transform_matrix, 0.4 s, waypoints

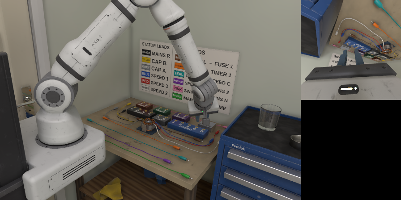R 514 -312 168, 59 20 -78, -54 82 -19, 23. Base. Camera -376 -642 602, 78 52 -36, 56 -82 3
matrix: -0.602 -0.539 0.589 0.514 -0.533 0.821 0.205 -0.312 -0.594 -0.191 -0.782 0.168; gripper: 0.023
base: 0.000 0.000 0.000

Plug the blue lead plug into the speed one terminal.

matrix: -0.633 -0.160 0.758 0.560 -0.156 0.985 0.077 -0.316 -0.758 -0.070 -0.648 0.079
